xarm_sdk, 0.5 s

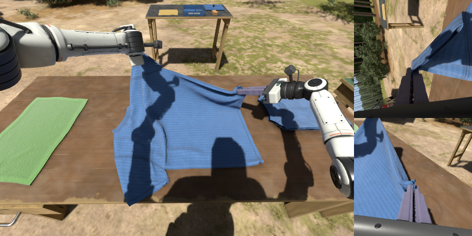R 701 -296 925, 58 65 -49, 74 -67 -1, 3. L 817 196 1068, 85 26 -45, -41 -19 -89, 3. Base. Head 0 49. Camera 148 0 1366, 66 0 -75, 0 -100 0
right.set_servo_cartesian([701.5, -296.4, 925.4, -179.3, -60.9, 47.4])
right.set_gripper_position(18)
left.set_servo_cartesian([816.6, 196.1, 1067.5, -116.7, -3.2, -71.3])
left.set_gripper_position(18)
base.move(0.0, 0.0, 0.0)
head.move(0.0, 48.7)

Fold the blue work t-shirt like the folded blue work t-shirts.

right.set_servo_cartesian([713.6, -297.4, 912.0, -179.2, -60.2, 44.8])
right.set_gripper_position(0)
left.set_servo_cartesian([831.2, 194.6, 1060.1, -115.0, -4.3, -71.9])
left.set_gripper_position(0)
